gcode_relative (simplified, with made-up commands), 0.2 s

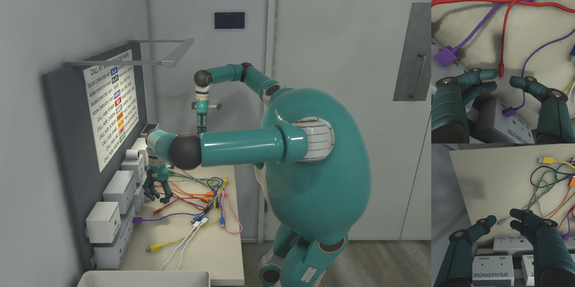R 361 -313 183, 4 0 -100, 0 100 0, 23, tips 0 -20 146, 12 19 146, -12 19 147. L 504 46 49, 4 4 -100, -78 63 0, 18, tips 0 19 129, 12 -17 130, -12 -17 131. Base. Camera 284 1058 682, 1 -93 -38, -100 -1 -1

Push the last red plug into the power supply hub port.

T1 G91 G1 X0.0 Y0.0 Z0.0 A0.0 B0.0 C0.0 S22.5
T2 G91 G1 X2.4 Y0.8 Z-20.5 A-0.1 B-0.1 C-1.1 S18.7
